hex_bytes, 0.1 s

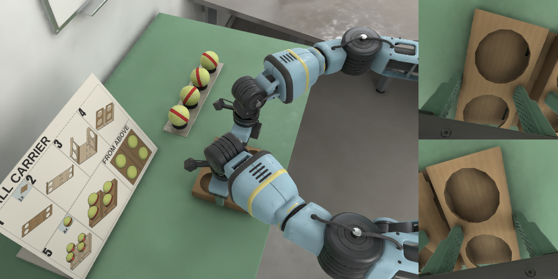R 85 871 609, -5 99 -14, 35 15 93, 70. L 38 867 483, 3 99 12, 33 -13 93, 70. Base. Camera 904, 0 80 60, 100 1 0

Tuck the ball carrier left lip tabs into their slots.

7F98047C28188427F45D18008008008008008005CE800800800
